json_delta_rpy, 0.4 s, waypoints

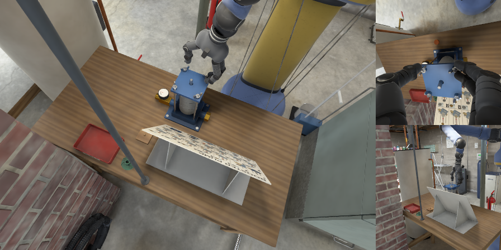R 633 -347 258, -4 -23 -97, 21 95 -24, 76, tips 0 -50 176, 15 46 178, -15 51 177. Base. Camera 1148 -216 900, -40 -11 -91, -39 92 6

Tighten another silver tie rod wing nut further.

{"arm": {"position": {"x": -9.6, "y": -2.0, "z": -6.3}, "rotation": {"roll": -1.7, "pitch": 1.0, "yaw": -9.7}, "grip": 0.52, "index": {"index_x": 0.0, "index_y": 8.4, "index_z": 1.2}, "middle": {"middle_x": 0.0, "middle_y": -3.2, "middle_z": 2.2}}, "base": {"forward": -0.1, "left": 0.0, "turn_left": 0.0}}
